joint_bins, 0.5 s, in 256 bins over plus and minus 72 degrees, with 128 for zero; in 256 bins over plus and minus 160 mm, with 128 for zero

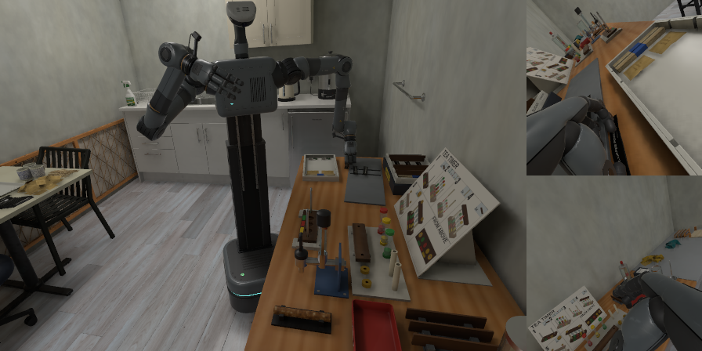R joints 31 47 2 132 77 -77 75, 512 -101 548, -6 83 -55, 100 6 -2, 96, tips 17 -13 122, 29 106 123, 6 107 125, -18 107 121. L joints -43 93 -57 96 64 47 -7, 67 542 2, 5 2 -100, -93 37 -4, 26, tips 18 -17 108, 27 -75 109, 6 -44 75, -13 -41 66. Torso joints 779. Base. Camera 1488 -212 662, -90 17 -41, 21 98 -6

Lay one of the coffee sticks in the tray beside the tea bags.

128 128 128 128 128 128 128 255 128 128 128 128 128 128 128 128 128 128 128 128 131 133 137 144 142 113 117 69 127 128 127 128 128 128 128 128 128 128 128 128 128 128 128 128
